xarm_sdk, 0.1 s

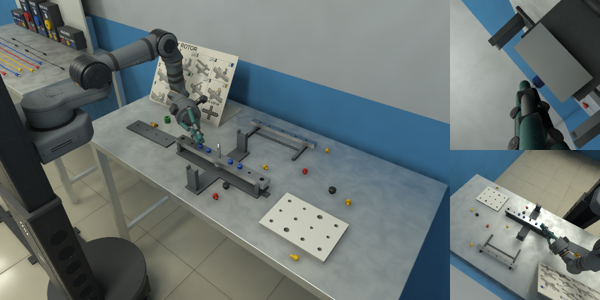R 401 -323 90, -49 -86 -11, 2 11 -99, 4. Base. Camera -277 -1012 777, 61 51 -61, 64 -77 -1
arm.set_servo_cartesian([400.9, -322.8, 90.3, -96.3, -2.1, 150.6])
arm.set_gripper_position(24)
base.move(0.0, 0.0, 0.0)

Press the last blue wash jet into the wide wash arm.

arm.set_servo_cartesian([400.8, -322.6, 85.5, -96.2, -2.1, 150.5])
arm.set_gripper_position(45)
